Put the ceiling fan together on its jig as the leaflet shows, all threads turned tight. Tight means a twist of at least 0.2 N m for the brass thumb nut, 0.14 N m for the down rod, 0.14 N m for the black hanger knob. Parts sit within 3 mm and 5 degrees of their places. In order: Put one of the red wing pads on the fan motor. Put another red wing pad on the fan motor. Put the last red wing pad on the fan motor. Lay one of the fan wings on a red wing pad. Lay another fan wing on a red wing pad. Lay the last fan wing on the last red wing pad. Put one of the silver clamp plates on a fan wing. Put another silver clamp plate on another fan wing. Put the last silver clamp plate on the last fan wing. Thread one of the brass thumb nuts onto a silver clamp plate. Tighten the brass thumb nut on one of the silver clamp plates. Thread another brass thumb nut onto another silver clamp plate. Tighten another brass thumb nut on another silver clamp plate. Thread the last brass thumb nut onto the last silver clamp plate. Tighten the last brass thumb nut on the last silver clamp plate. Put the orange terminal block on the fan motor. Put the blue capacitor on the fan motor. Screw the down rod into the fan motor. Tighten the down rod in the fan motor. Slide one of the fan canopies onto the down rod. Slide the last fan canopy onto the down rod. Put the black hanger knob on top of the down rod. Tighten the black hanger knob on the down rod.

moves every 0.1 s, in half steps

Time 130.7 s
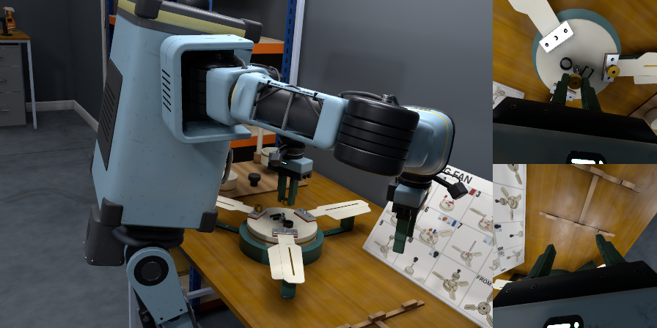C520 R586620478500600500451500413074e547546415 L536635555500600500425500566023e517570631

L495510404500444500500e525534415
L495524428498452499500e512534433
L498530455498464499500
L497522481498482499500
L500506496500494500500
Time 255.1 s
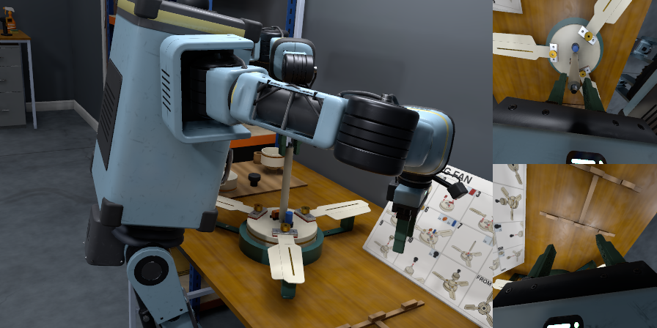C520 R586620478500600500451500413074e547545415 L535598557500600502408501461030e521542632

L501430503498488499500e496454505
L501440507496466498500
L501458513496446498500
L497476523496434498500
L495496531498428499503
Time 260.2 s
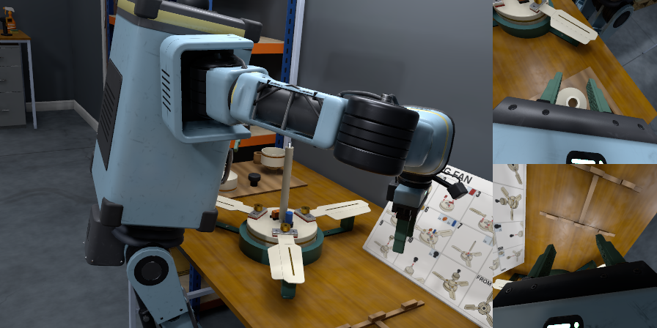C520 R586620478500600500451500413074e547546415 L492628642492566425401500511045e434551677

L491528529479430502500
L494530528479434497500
L499532522484444497500
L502530514488458497500
L502518505493478497500
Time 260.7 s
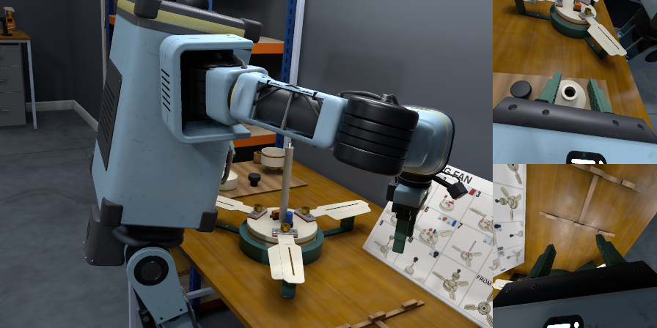C520 R586620478500600500451500413074e547546415 L491636648532554422408500461048e423551674

L499506502498492499500
L500500500
hold
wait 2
L501500498
L502498496
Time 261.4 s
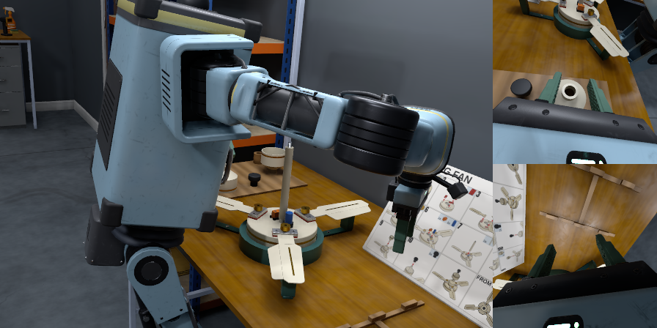C520 R586620478500600500451500413074e547546415 L491637648534554423408500460048e423550674

hold
hold
hold
L503516503498502499500
L503530508
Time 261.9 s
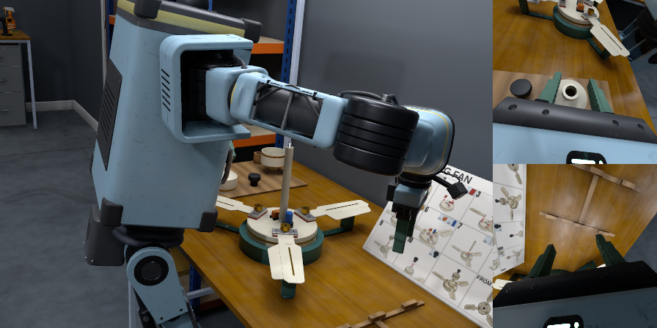C520 R586620477500600500451500413074e547545415 L491639649533553422408500461048e424551675

L502534505
L501530503
L500526500
L500524500
hold
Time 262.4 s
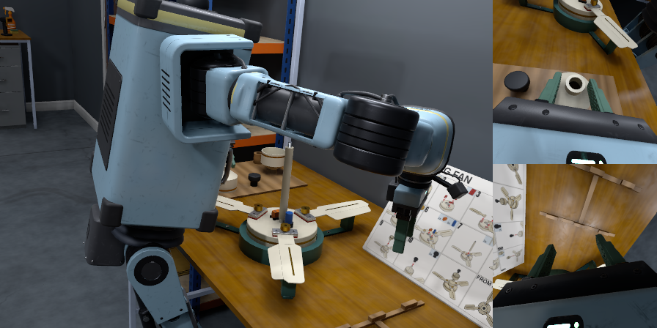C520 R586620478500600500451500413074e547545415 L491646649533553422408500461048e430555676

L500504500
L500500500
L500500500498500499481
hold
hold
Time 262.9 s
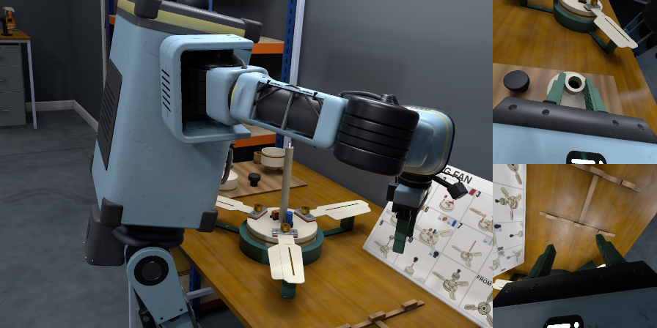C520 R586620478500600500451500413074e547546415 L491646649533552421408500461033e431555676

hold
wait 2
L505478489
L511454476502504501500
L520440456502508501500
L528434438500510500500
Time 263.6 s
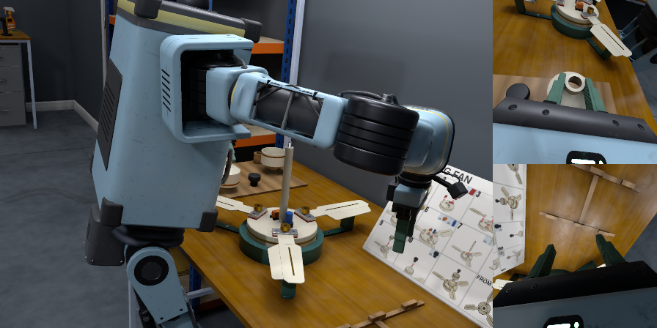C520 R586620478500600500451500413074e547545415 L494638644531553421407500463033e426552675

L531432431498510499500
L531432431498510499500
L532432429500510500500
L532432429500510500500
L531434431500512500500
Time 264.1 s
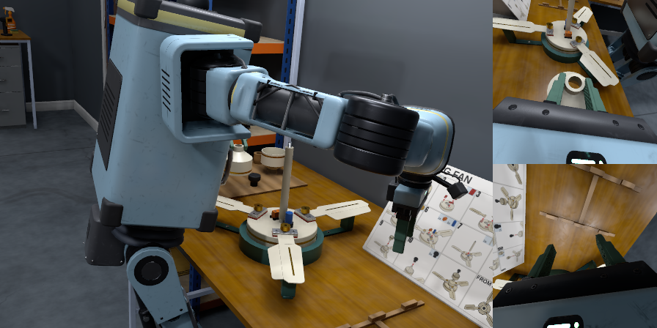C520 R586620478500600500451500413074e547545415 L503620625523553418404500472033e425550675

L530432428497512501500
L532432429497510501500
L531434431500510500500
L531434431500510500500
L531434431498510499500
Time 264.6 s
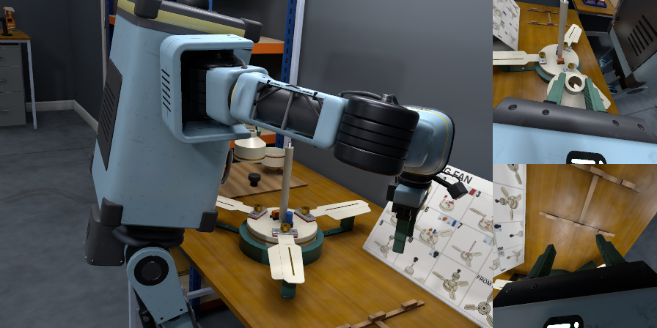C520 R586620478500600500451500413074e547545415 L512601605514553416402499483033e435550677

L531434431498510499500
L531434431500510500500
L531434431500512500500e582482502
L532434429498512499500
L532436429500510500500
